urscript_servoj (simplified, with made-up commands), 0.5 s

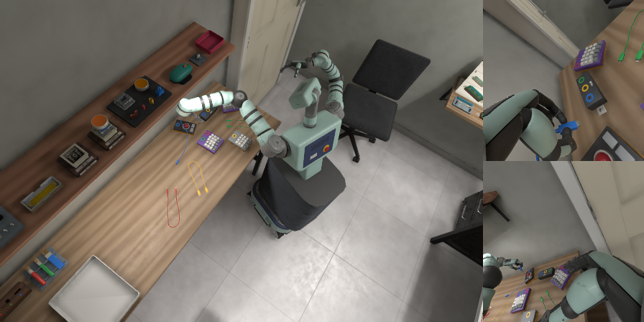R joints 71 66 1 127 -101 84 -101, 439 -98 303, -27 92 -28, 94 18 -30, 81, tips 13 -10 103, 18 89 104, 3 90 105. L joints 127 27 108 79 -23 -138 -73, 578 458 134, 8 6 -100, -63 78 0, 3, tips 14 -28 91, 15 -48 92, 6 -38 53. Torso joints 99. Base. Camera -324 939 1533, 32 -35 -88, -57 -81 12
right: servoj([1.2384, 1.1498, 0.0160, 2.2117, -1.7605, 1.4658, -1.7672])
right: rq_move(0)
right: set_thumb([0.013, -0.010, 0.103])
right: set_index([0.018, 0.089, 0.104])
right: set_middle([0.003, 0.090, 0.105])
left: servoj([2.2140, 0.4736, 1.8862, 1.3792, -0.4008, -2.4095, -1.2709])
left: rq_move(247)
left: set_thumb([0.014, -0.028, 0.091])
left: set_index([0.015, -0.048, 0.092])
left: set_middle([0.006, -0.038, 0.053])
set_torso([0.099])
set_base([0.000, 0.000, 0.0000])

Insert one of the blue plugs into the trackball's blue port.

left: servoj([2.0988, 0.3838, 1.7975, 1.5853, -0.1515, -2.2391, -1.5893])
left: rq_move(255)
left: set_thumb([0.016, -0.045, 0.081])
left: set_index([0.019, -0.032, 0.081])
set_base([0.000, 0.000, -0.0001])
